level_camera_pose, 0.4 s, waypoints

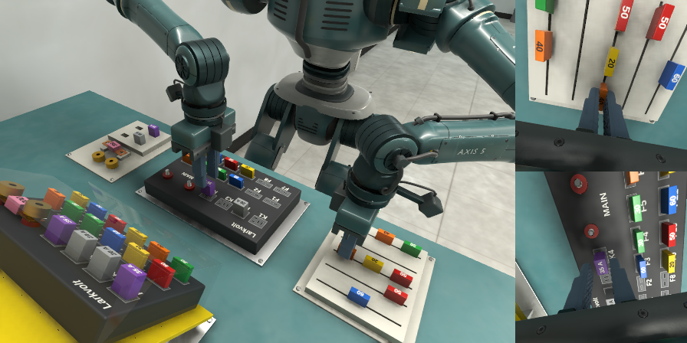R -68 377 462, 0 100 0, 54 0 84, 23. L 180 427 352, 0 100 0, -54 0 -84, 8. Base. Camera 1265, 4 61 79, 100 -7 0
R483594366500600500554500584023 L545607338500600500446500416008 B500500500

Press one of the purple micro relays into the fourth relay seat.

R483594365500600499554501584000 L545607338499600500446500416000
